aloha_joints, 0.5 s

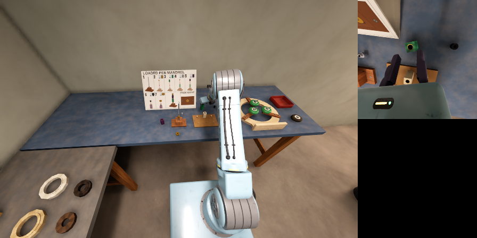R joints 2 50 -16 86 47 35 99, 725 -83 904, 46 15 -87, 30 -96 -1, 36. Torso joints 521. Camera 18 179 1507, 67 -5 -74, -7 -100 0
[0.028, 0.865, -0.271, 1.501, 0.825, 0.611, 1.723, 0.51, 0.521]

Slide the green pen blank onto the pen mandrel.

[0.045, 0.948, -0.219, 1.442, 0.839, 0.559, 1.735, 0.51, 0.521]
